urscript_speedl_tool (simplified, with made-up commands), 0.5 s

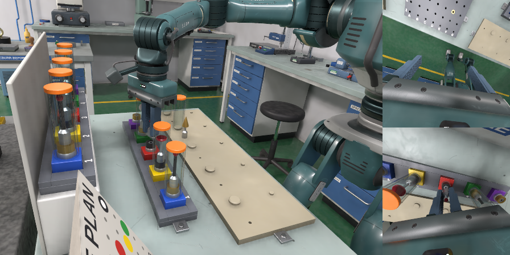R -71 271 560, 0 100 1, -75 0 66, 15. L 337 54 262, 0 100 0, -51 0 86, 110. Base. Camera 1213, 4 42 91, 100 -8 0

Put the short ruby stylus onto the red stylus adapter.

right: speedl(in_tool([-0.001, -0.002, 0.028, 0.02, 0.00, 0.00]), a=5)
right: rq_move(231)
left: speedl(in_tool([0.000, 0.000, 0.000, 0.00, 0.00, 0.00]), a=5)
left: rq_move(0)
set_base([0.000, 0.000, 0.000])
